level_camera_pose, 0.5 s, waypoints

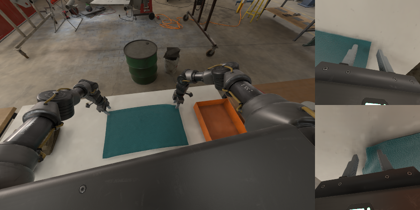R 155 749 473, -9 99 -11, 16 -9 -98, 50. L -398 751 415, 12 99 -3, -14 5 99, 51. Base. Head -12 58. Camera 778, 0 85 53, 100 0 0
R539687368491599489516491402050 L401688354512599497486505599051 B500500500 E500500

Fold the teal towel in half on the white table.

R539691368491599490516491402050 L401691354511599498486504599050 B499500500 E501500
